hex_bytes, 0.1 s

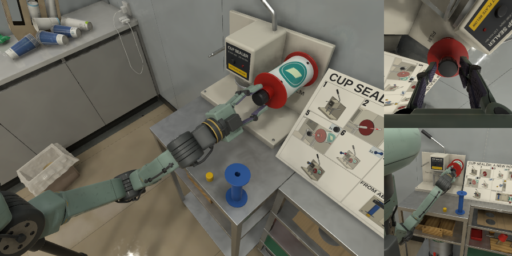R 122 431 453, 80 0 61, -36 -80 47, 51. Base. Camera 1446, -10 75 65, 99 13 0

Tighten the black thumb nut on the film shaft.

8038057FA8037FF582932800800800
